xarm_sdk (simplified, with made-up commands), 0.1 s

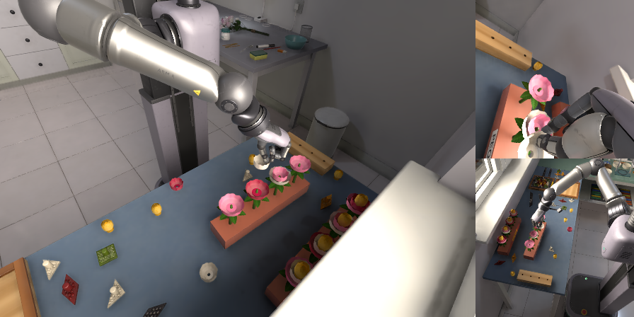R 495 -90 169, -1 0 -100, 57 82 0, 0, tips 13 32 104, 14 44 106, 6 37 60, -8 34 53. Base. Camera 723 -423 549, -51 50 -70, 66 75 6
arm.set_servo_cartesian([494.8, -90.3, 169.3, -179.8, -0.3, 144.9])
arm.set_gripper_position(0)
arm.move_thumb(12.5, 32.1, 104.2)
arm.move_index(13.8, 44.1, 105.6)
arm.move_middle(5.7, 36.8, 60.1)
arm.move_ring(-8.3, 33.8, 53.1)
base.move(0.0, 0.0, 0.0)

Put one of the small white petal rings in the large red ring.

arm.set_servo_cartesian([517.4, -118.3, 168.1, -179.9, 0.0, 139.0])
arm.move_thumb(12.4, 34.8, 104.1)
arm.move_index(13.7, 41.3, 104.8)
arm.move_middle(5.7, 36.8, 60.0)
arm.move_ring(-8.3, 33.9, 53.0)
